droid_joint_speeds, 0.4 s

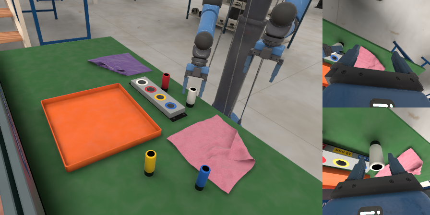R joints -22 30 49 0 -58 0, 627 6 73, 32 13 -94, -37 93 0, 65. L joints 1 17 97 0 -113 -1, 527 223 215, 0 0 -100, 0 100 0, 94. Torso joints 818. Base. Camera 1387 313 569, -69 -41 -60, -58 81 10

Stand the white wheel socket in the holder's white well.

[-0.01, 0.00, -0.01, 0.00, 0.01, 0.01, 0.73, 0.00, 0.00, 0.00, 0.00, 0.00, 0.00, 0.00, 0.000, 0.000, 0.000, 0.000]
